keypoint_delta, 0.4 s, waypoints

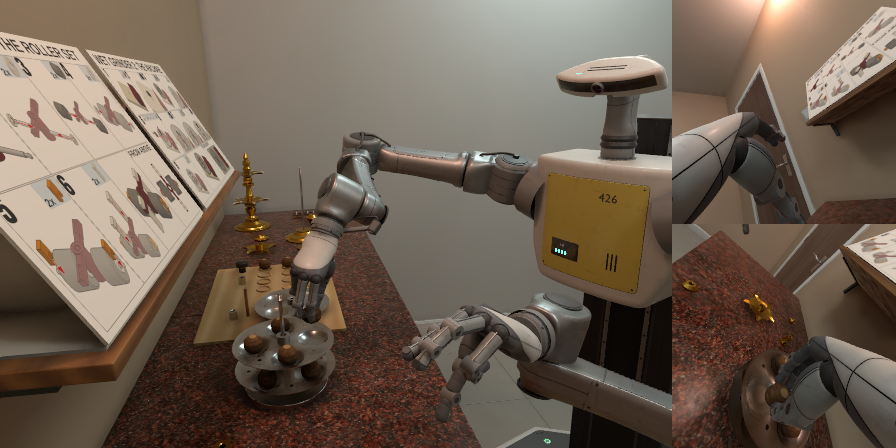R -68 410 846, -19 98 9, -38 1 -93, 26, tips 15 27 134, 26 69 136, 7 70 135, -11 46 60. L 90 321 464, -76 46 -45, 27 87 42, 104, tips 9 10 133, 25 -111 135, 7 -113 136, -11 -44 71. Base. Camera 558, -1 27 96, 100 5 0

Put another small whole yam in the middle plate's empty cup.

R501520490493500484506499511t500511498i499495498m500495498r500500500 L500500501500499499500499499t500500500i501498499m500501500r500500500 B500500500
